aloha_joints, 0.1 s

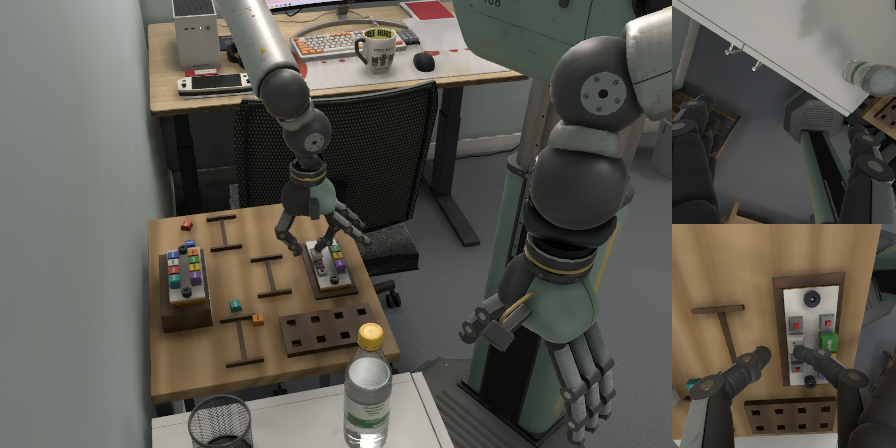R joints 76 46 -116 119 -62 -26 7, 353 -212 872, 0 0 -100, -89 46 0, 21, tips 0 -22 145, 23 102 129, 0 17 145, -23 101 130. L joints -51 133 38 114 -61 15 -121, 484 309 1095, 0 0 -100, 0 -100 0, 126, tips 0 76 145, 23 -74 147, 0 -74 147, -23 -74 147. Torso joints 872. Camera 935 525 1629, -53 -60 -60, -76 65 1
[-0.885, 2.326, 0.671, 1.992, -1.061, 0.268, -2.104, 1.00, 0.000, 0.076, 0.145, 0.023, -0.074, 0.147, 0.000, -0.074, 0.147, -0.023, -0.074, 0.147, 1.326, 0.797, -2.026, 2.079, -1.082, -0.448, 0.118, 0.17, 0.000, -0.022, 0.145, 0.023, 0.102, 0.129, 0.000, 0.017, 0.145, -0.023, 0.101, 0.130, 0.872]

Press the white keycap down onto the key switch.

[-0.884, 2.327, 0.671, 1.992, -1.062, 0.269, -2.104, 1.00, 0.000, 0.076, 0.145, 0.023, -0.074, 0.147, 0.000, -0.074, 0.147, -0.023, -0.074, 0.147, 1.323, 0.794, -2.027, 2.080, -1.080, -0.453, 0.122, 0.20, 0.000, -0.022, 0.145, 0.023, 0.102, 0.130, 0.000, 0.020, 0.147, -0.023, 0.103, 0.128, 0.872]
